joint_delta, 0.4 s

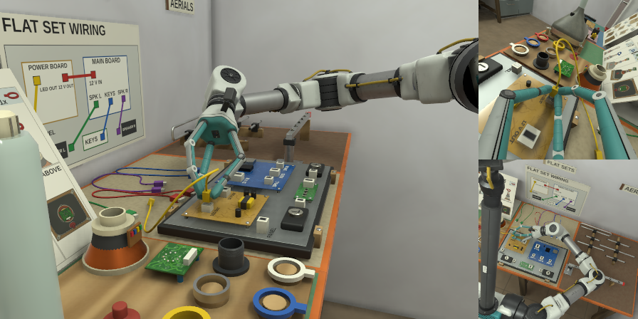R joints 96 39 -84 95 -49 53 -149, 578 120 803, -18 84 -51, 98 15 -11, 8, tips 0 -19 202, 7 1 199, -4 2 199. Torso joints 115. Base. Camera 321 669 1042, 32 -90 -29, -94 -33 1

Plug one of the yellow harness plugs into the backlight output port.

R495501499498497501494492t500512497i497494498m501491498 B500500500
